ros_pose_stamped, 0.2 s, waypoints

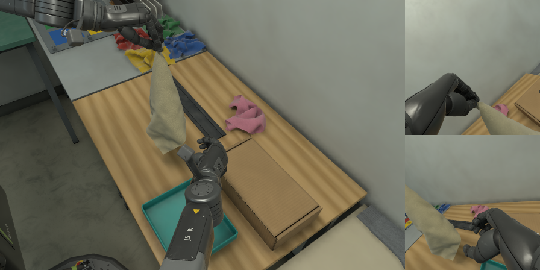R 534 -79 221, -7 85 -53, 99 11 4, 34, tips 14 23 124, 21 71 125, 4 71 125, -13 72 122, -28 74 110. L 538 90 424, 48 -13 -87, -84 23 -50, 0, tips 13 -46 123, 22 -52 126, 3 -50 126, -13 -47 122, -27 -49 109. Base. Camera 286 -503 841, 35 55 -76, 84 -54 0
right_pose: {position: {x: 0.5337, y: -0.0795, z: 0.2212}, orientation: {x: -0.577, y: -0.656, z: -0.338, w: 0.349}}
right_gripper: {position: 0.0337}
right_thumb: {thumb_x: 0.0145, thumb_y: 0.0227, thumb_z: 0.1240}
right_index: {index_x: 0.0208, index_y: 0.0714, index_z: 0.1251}
right_middle: {middle_x: 0.0038, middle_y: 0.0714, middle_z: 0.1252}
right_ring: {ring_x: -0.0127, ring_y: 0.0720, ring_z: 0.1218}
right_little: {little_x: -0.0280, little_y: 0.0736, little_z: 0.1096}
left_pose: {position: {x: 0.5380, y: 0.0897, z: 0.4236}, orientation: {x: -0.586, y: 0.768, z: -0.203, w: 0.157}}
left_gripper: {position: 0.0000}
left_thumb: {thumb_x: 0.0128, thumb_y: -0.0464, thumb_z: 0.1233}
left_index: {index_x: 0.0217, index_y: -0.0517, index_z: 0.1261}
left_middle: {middle_x: 0.0032, middle_y: -0.0503, middle_z: 0.1263}
left_ring: {ring_x: -0.0126, ring_y: -0.0470, ring_z: 0.1218}
left_little: {little_x: -0.0272, little_y: -0.0486, little_z: 0.1092}
base: {forward: 0.0000, left: 0.0000, turn_left: 0.000}

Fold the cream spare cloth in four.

right_pose: {position: {x: 0.5338, y: -0.0795, z: 0.2212}, orientation: {x: -0.577, y: -0.656, z: -0.339, w: 0.349}}
right_thumb: {thumb_x: 0.0146, thumb_y: 0.0232, thumb_z: 0.1241}
right_index: {index_x: 0.0208, index_y: 0.0706, index_z: 0.1251}
right_middle: {middle_x: 0.0039, middle_y: 0.0707, middle_z: 0.1252}
right_ring: {ring_x: -0.0127, ring_y: 0.0712, ring_z: 0.1217}
right_little: {little_x: -0.0280, little_y: 0.0730, little_z: 0.1096}
left_pose: {position: {x: 0.5380, y: 0.0896, z: 0.4236}, orientation: {x: -0.586, y: 0.769, z: -0.203, w: 0.157}}
left_thumb: {thumb_x: 0.0188, thumb_y: -0.0743, thumb_z: 0.1079}
left_index: {index_x: 0.0188, index_y: -0.0307, index_z: 0.1164}
left_middle: {middle_x: 0.0047, middle_y: -0.0405, middle_z: 0.1206}
left_little: {little_x: -0.0273, little_y: -0.0486, little_z: 0.1092}
